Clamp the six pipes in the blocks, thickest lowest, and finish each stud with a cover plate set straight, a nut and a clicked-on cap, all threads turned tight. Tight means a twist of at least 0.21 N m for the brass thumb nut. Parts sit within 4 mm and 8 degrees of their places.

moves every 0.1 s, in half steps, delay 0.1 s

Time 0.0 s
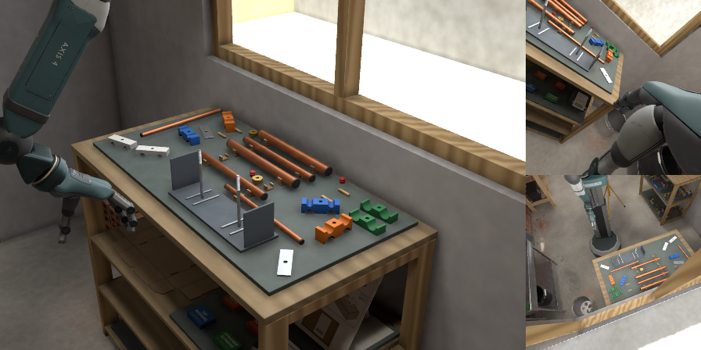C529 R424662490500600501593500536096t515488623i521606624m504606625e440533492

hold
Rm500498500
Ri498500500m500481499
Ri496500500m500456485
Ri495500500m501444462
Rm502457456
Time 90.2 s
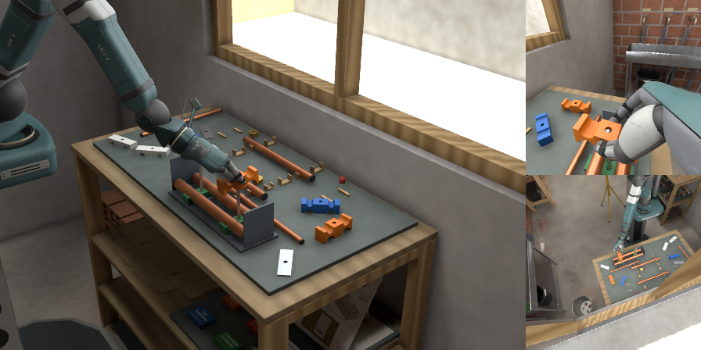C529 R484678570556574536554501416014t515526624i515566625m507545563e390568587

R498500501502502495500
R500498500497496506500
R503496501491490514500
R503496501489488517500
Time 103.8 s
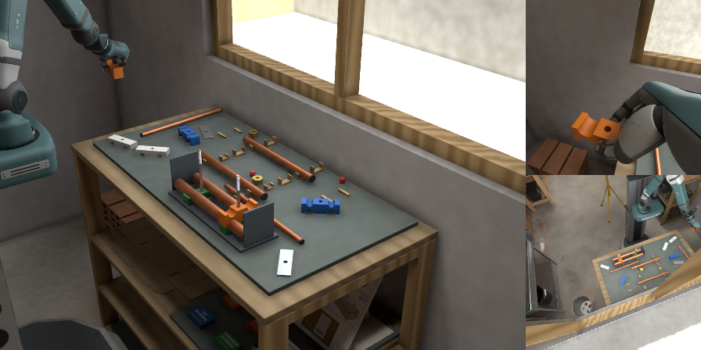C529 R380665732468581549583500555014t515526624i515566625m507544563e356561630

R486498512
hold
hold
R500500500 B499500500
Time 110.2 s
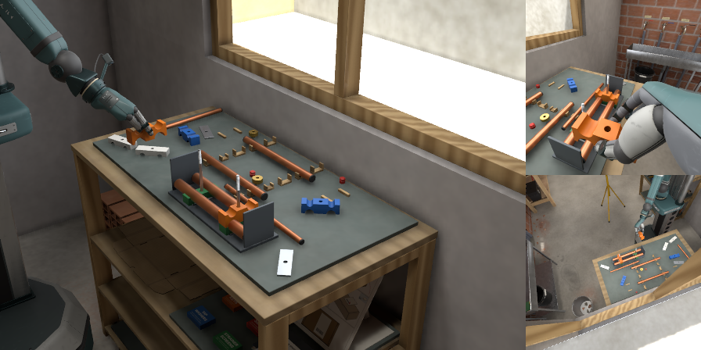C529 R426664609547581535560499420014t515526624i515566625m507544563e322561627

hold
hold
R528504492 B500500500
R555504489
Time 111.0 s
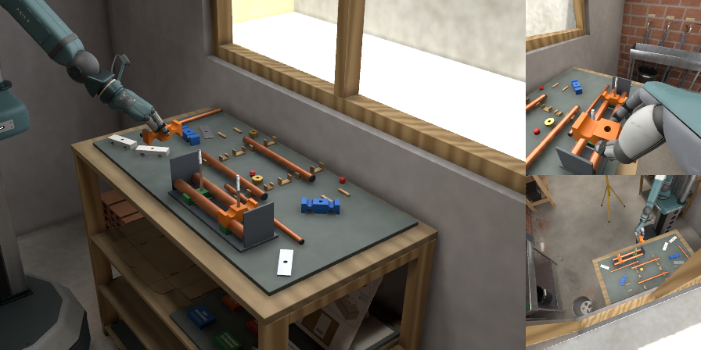C529 R439666609547581536561500420014t515526624i515566625m507544563e331568628

R585508480500500500500
R562504485
R534500491
R512500496
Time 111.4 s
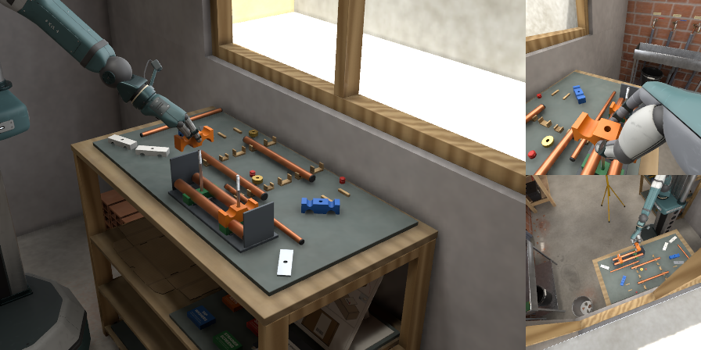C529 R458668605546581536561501421014t515526624i515566625m507544563e343577625

Rt501511497i501490498m500501500
hold
R500500500
R500510500
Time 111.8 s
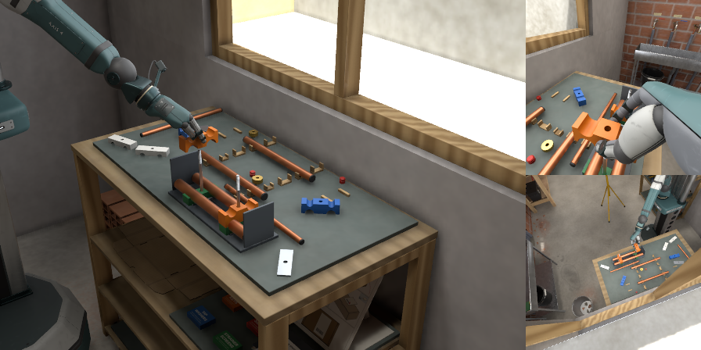C529 R459668604546581536561501421014t515526624i515566626m507545562e344578625

R500520500
R500526500501500502500
R500528500
R497534499
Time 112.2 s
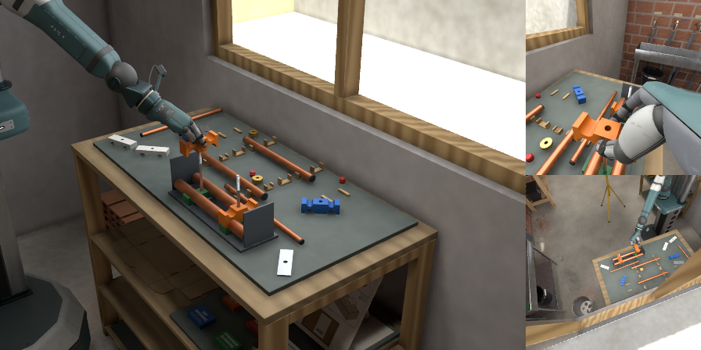C529 R459672604546581536561501421014t515526624i515566626m507545562e345580624

R497538499501502497500
R497528499505506493500
R497514499510512485500
R495504498514514479500
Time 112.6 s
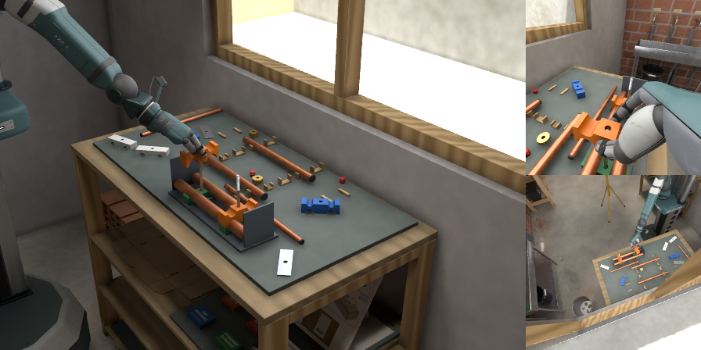C529 R459679604548580537559501420014t515526624i515566626m507545562e348583624

R495504498515516476500
R496502500512512480500
R497502499509508486500
R500500500503502496500
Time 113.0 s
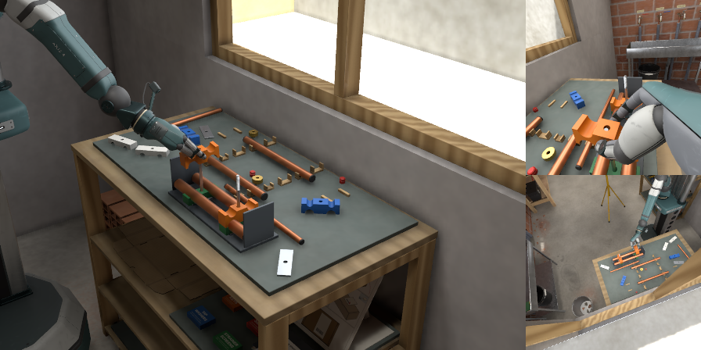C529 R459679604563567538551501414014t515526624i515566626m507545562e349583623

R500500500497496506500
R503498501490492515500
R503496501489488517500
R503496501490490516500
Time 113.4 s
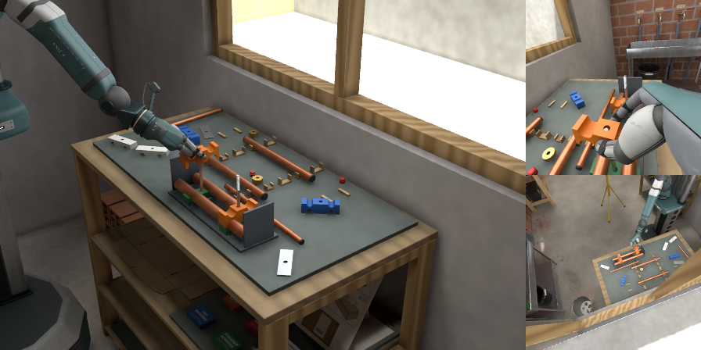C529 R459679604561570538553501415014t515526624i515566626m507545562e349583624

R502496499493492513500
hold
hold
Rt500510498i502489497
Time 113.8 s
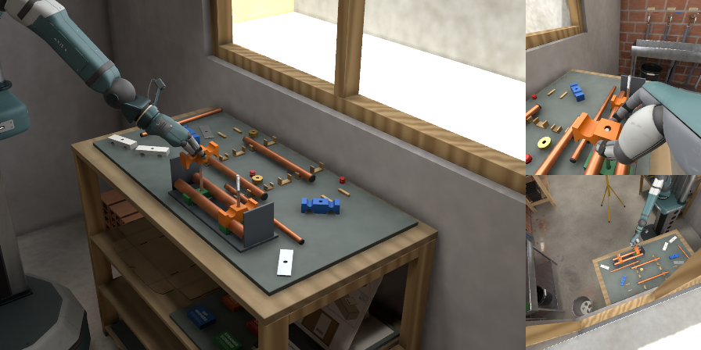C529 R459679604552577537557501418014t515526624i515566626m507545562e348583624

hold
Rt500512497i502487496
R500500500499500498500t501518495i503482494
R498502501t501519495
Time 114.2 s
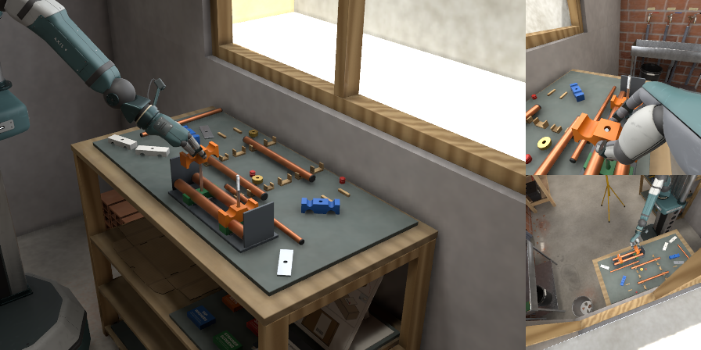C529 R459679604552577537557501418015t515526624i515566626m507545563e348583624

R498502501500500496500i503482494
R498502501
R498502501500500496500
R500502500
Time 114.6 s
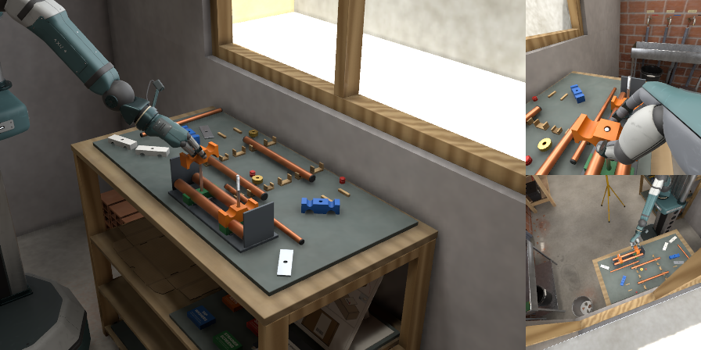C529 R459679604554576537557499418014t514526624i516565625m507545563e348583624

R500504500501500497500
R500506500501500497500t503520494
R498510501499500498500
R498510501
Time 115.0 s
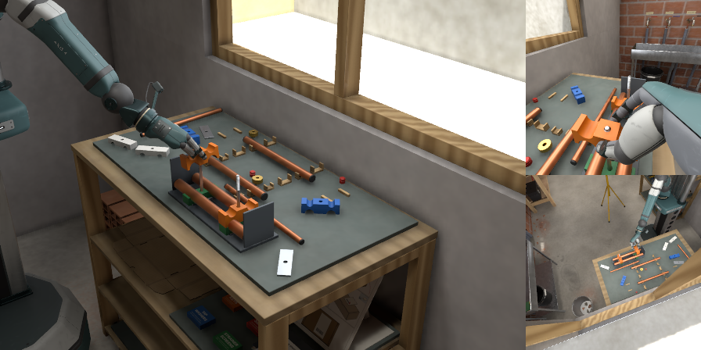C529 R459680605555575537557498418014t514526624i516565625m507545563e349584624

R500510500
R500510500
R500510500
R500510500
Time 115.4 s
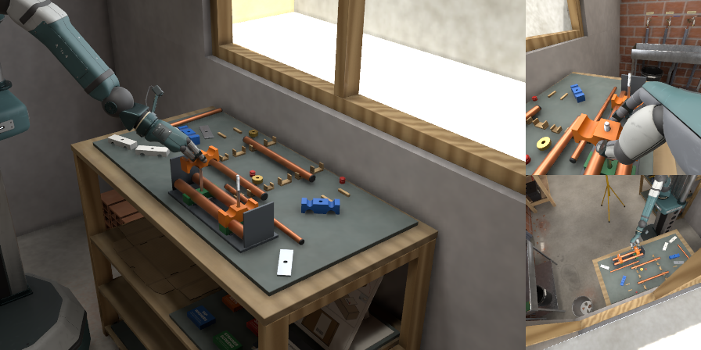C529 R459682605556575536557498418014t514526624i516565625m507545563e350585623

R500510500
R500510500
R500510500
R500510500
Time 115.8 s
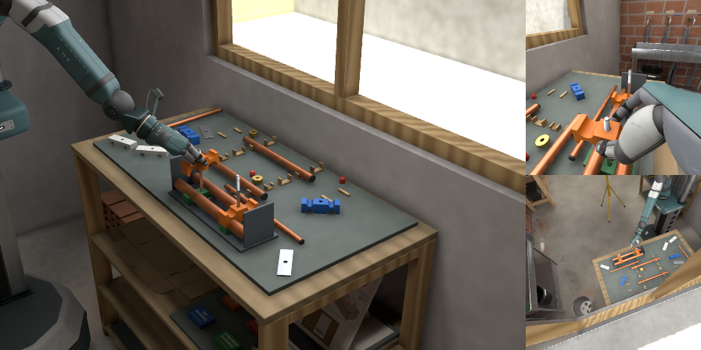C529 R459685605556575537557498418014t514526624i516565625m507545563e351586623

R499510498
R499510498
hold
hold
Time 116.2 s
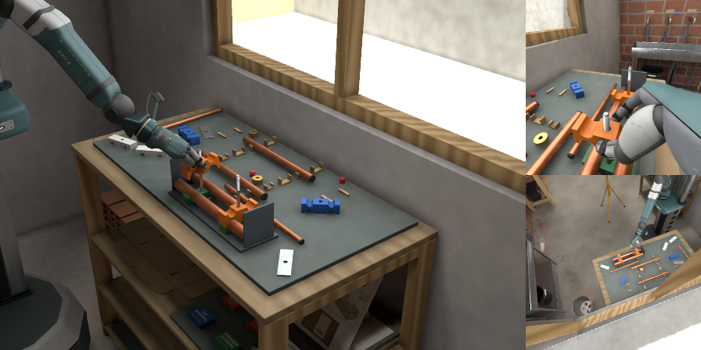C529 R459687604556575536557498418014t514526624i516565625m507545563e352587623

hold
R498518501t503519495
R498538501
R498552501
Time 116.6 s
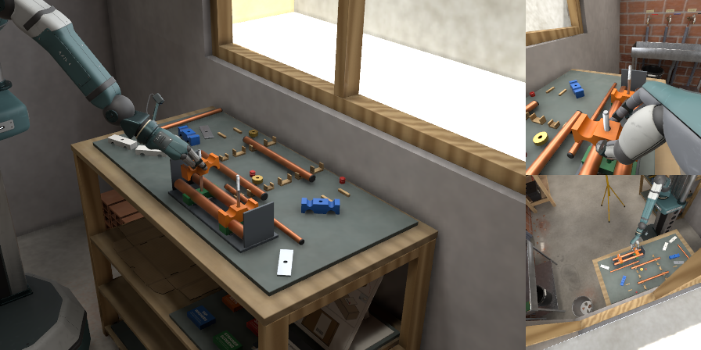C529 R459688605556575536557498418014t515526624i516565625m507545563e353588623

R498550501
R498540501
R498530501
R498516501
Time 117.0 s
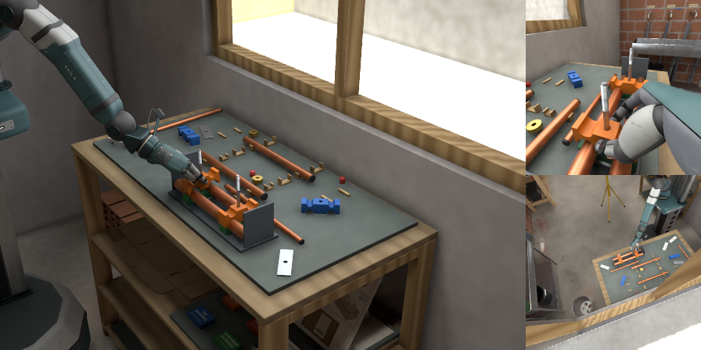C529 R459699605556575537557498418014t516527624i516566625m507545563e357594622

R498504501
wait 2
Rt502514496i502485496
Rt500505499i500495499
Rt500499500i500501500
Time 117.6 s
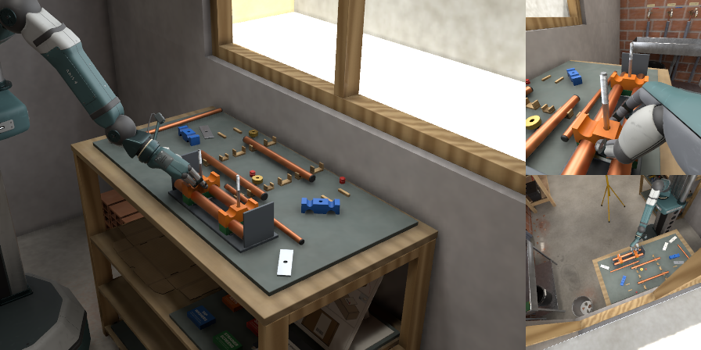C529 R459701605556575537557498418015t516526624i515567626m507545563e357595621

Rt500497500i500503500
Rt500495500i501504500
Rt500491500i500508500m500499505
Rt500494500m500498507
R500500500i500504499m499499508
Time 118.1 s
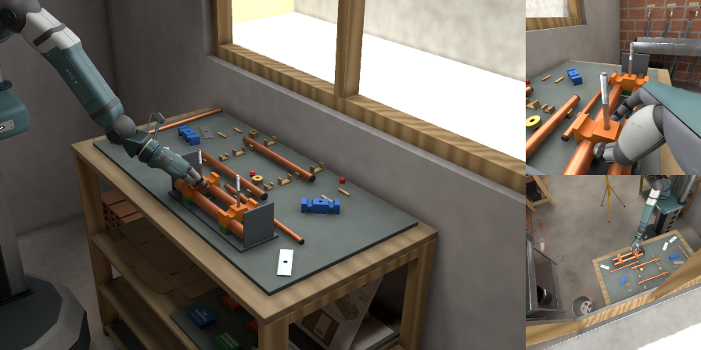C529 R459700605556575537557498418024t515520624i516573626m507545565e357595621

Rm499500506
Rm499500505
R497496499m500500503
R486478491
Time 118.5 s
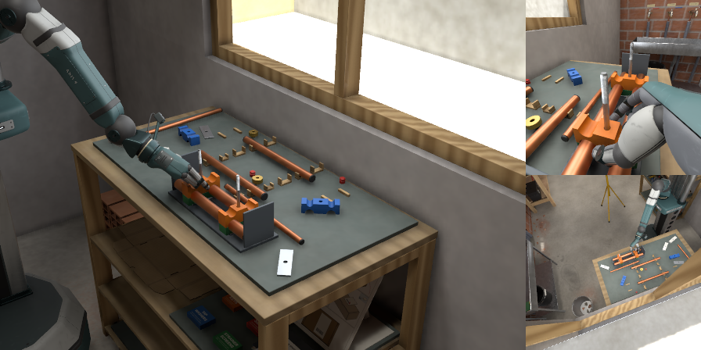C529 R459700605556575537557498418026t515518624i516576625m506544573e357595621

R476458483496500502500
R479440486485492506500
R490432494475482509500
R500430500472478510500
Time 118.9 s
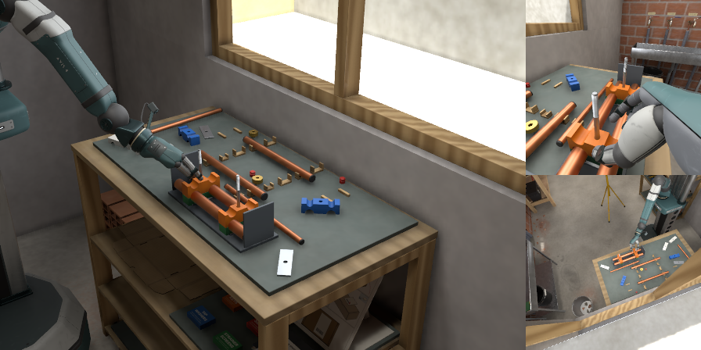C529 R455691602552578533560493420027t515518624i516576625m506544574e353589621

R504432503472476510500
R505436506472476510500
R508442511472474510500
R512452519472474510500
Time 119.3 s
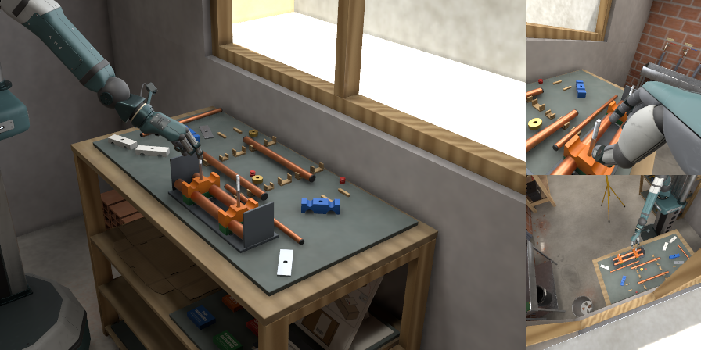C529 R455678603541588523574483435027t515518624i516576625m506544574e346581624

R516464526473474509500
R522474534475472509500
R528484540475472509500
R529492543477472508500
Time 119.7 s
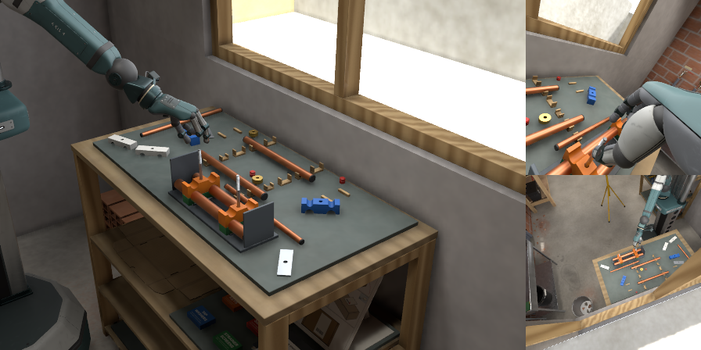C529 R458671608531594513586478455027t515518624i516576625m506544574e345578626

R530498548476470506500
R531500549476470506500
R531502551476470506500
R530506548476472506500
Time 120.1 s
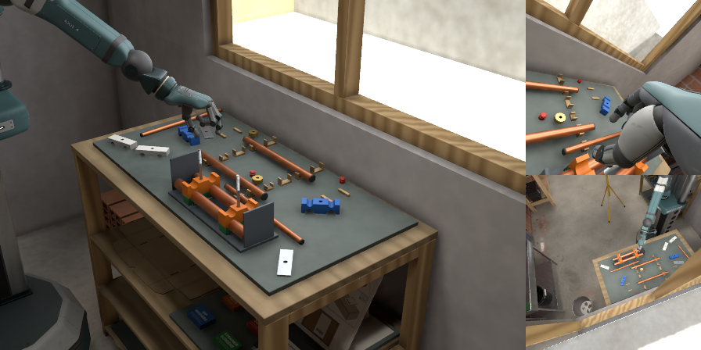C529 R465670617524597501595476479027t515518624i516576625m506544574e348581630

R526514545475472504500
R523522540475472504500
R521530536475472504500
R517540532475472504500
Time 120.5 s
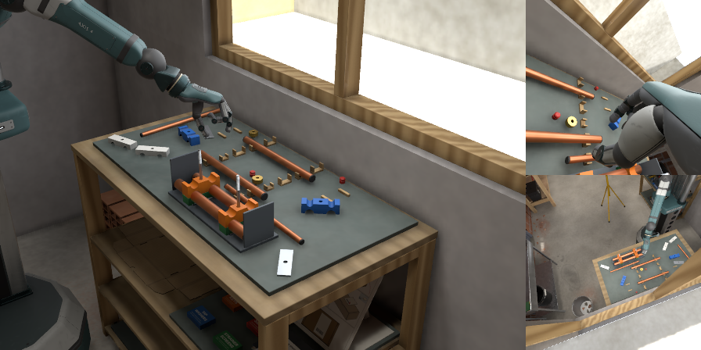C529 R470674625522597489598479503027t515518624i516576625m506544574e353586633

R513546529474472502500
R512552523472472503500
R509558522473472505500
R509558522474472502500
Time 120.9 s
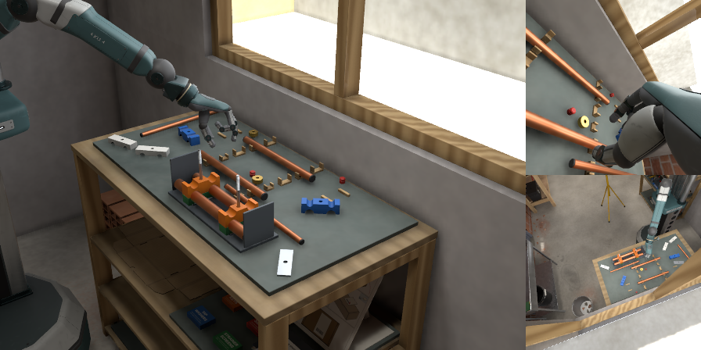C529 R473684630523594474595485527027t515518624i516576625m506544574e358593636

R509558522474472502500
R509558522474472502500
R509556522474472502500
R508546519479476502500
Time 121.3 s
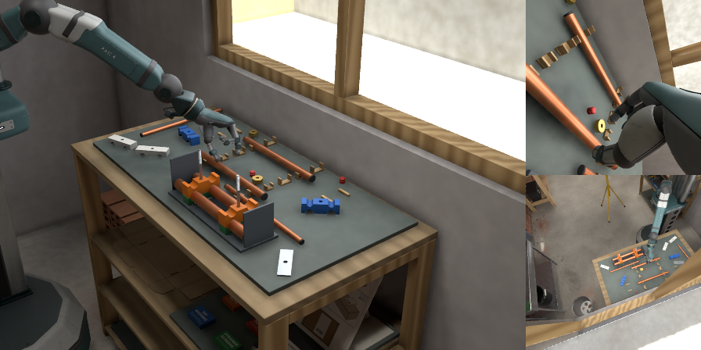C529 R475696634527588462587494548027t515518624i516576625m506544574e363601638

R507534512485484501500
R501518506493492499500
hold
R501498502500500500500
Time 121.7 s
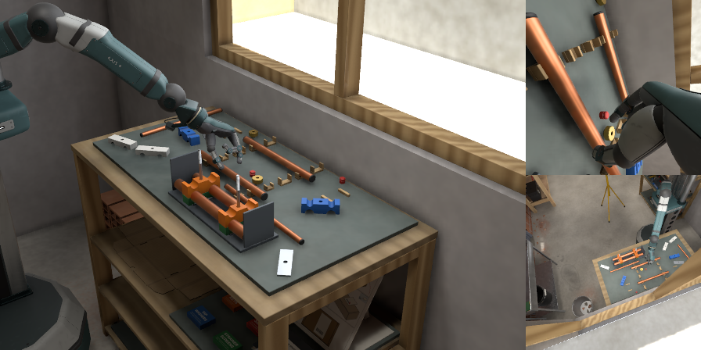C529 R477702636531585457582500557027t515518624i516576625m506544574e365607639

hold
R500500500
R497502499t500503500i500497500
R499516498t500505500
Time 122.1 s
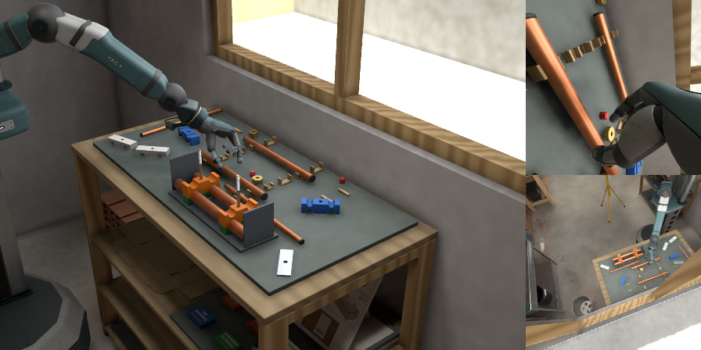C529 R477702636530585457582500557026t515518624i516576625m506544574e366607640

R502534499t500503500
R502540499t500505500i500496500
R500534500t499500500i499499500
R500518500t500505499i500496499
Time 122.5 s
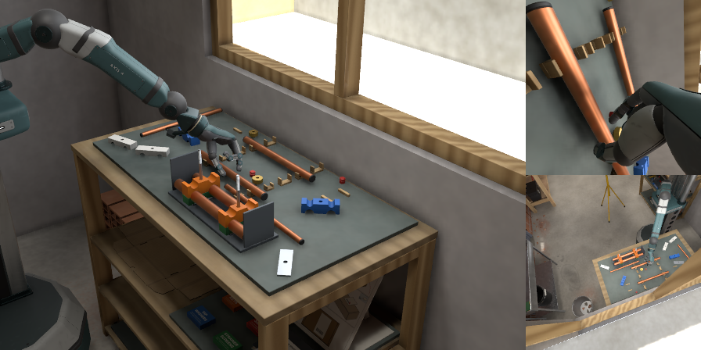C529 R477709636530585457582500557020t516523624i516572625m506544574e367610639

Rt500498500i500501500
hold
hold
hold
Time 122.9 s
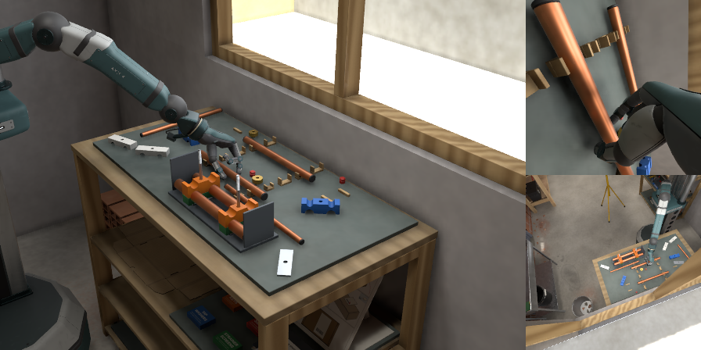C529 R477710636530585457582500557021t515522624i516572625m506544574e368612639

Rt500504500i500497500
Rt500505500
hold
Rt500504500i500497500
Rt499503500i499497500
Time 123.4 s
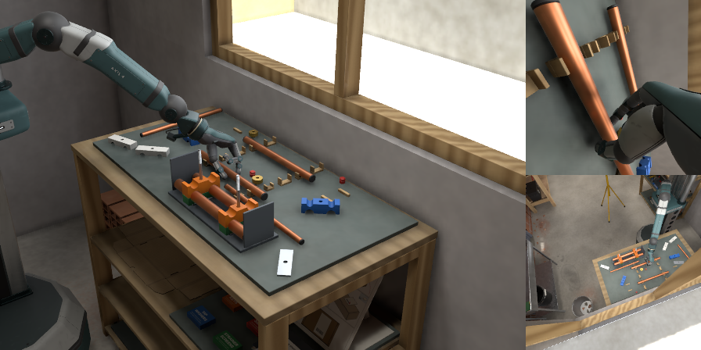C529 R477710636530585457582500557015t515526624i516569625m506544574e368612639

Rt499503500
Rt500499500i500497500
Ri500496500
hold
Ri500496500
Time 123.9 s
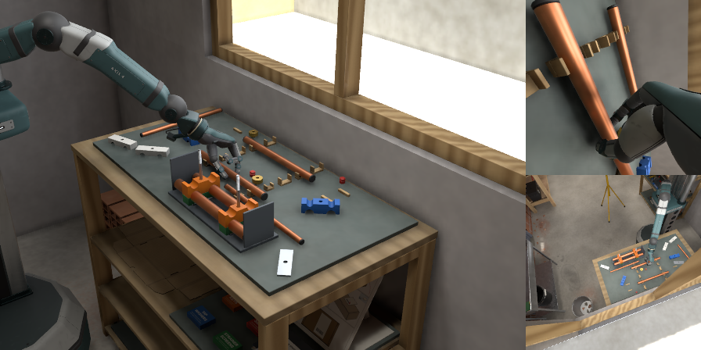C529 R477710636530585457582500557013t515527624i515566625m506544574e368612639

Ri500496500
hold
Ri500496500
Ri500498500
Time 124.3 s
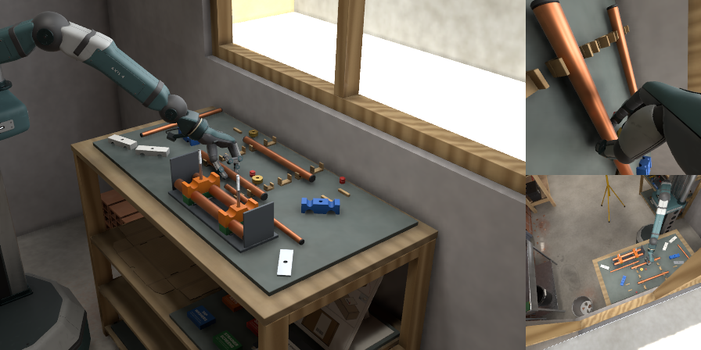C529 R477710636530585457582500557011t515526624i515562625m506544574e368612640

Rt501506499i501495499
Rt501512497i502491496m500500497
R498498501t500509498i501493497
R498486501t500509498i501492497m500500497
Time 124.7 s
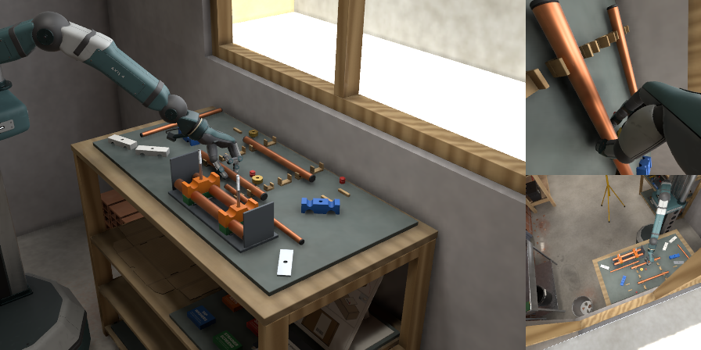C529 R477710636530585457582500557009t516528624i516560625m506544573e368612639

R499470498m500500497
R498444492498500501500t500510498i501491498m500500497
R497426481497500504500m500500497
R493418461494500505500t501512497i502489496m500500497
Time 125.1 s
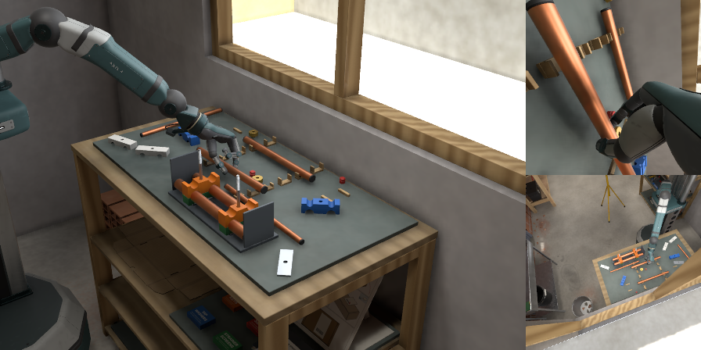C529 R477705635530585456582500557008t515528624i516560625m506544569e366608639

R488420439491500509500t501513497i502487496m500500497
R488424425490500512500t501514496i503485495m500500497
R486426422490500512500t501515496m500500497
R486428422490500512500m500500497
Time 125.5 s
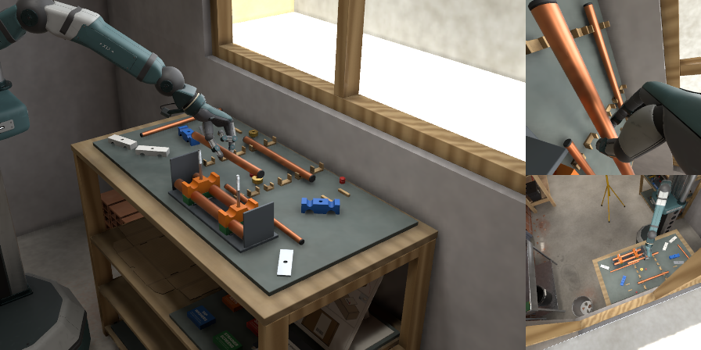C529 R475688624525584452582508557008t516529624i516560625m506544566e362599635

R487428419490500512500m500501498
R486434413490500512500
R483446407491502514500
R483468403492502515500
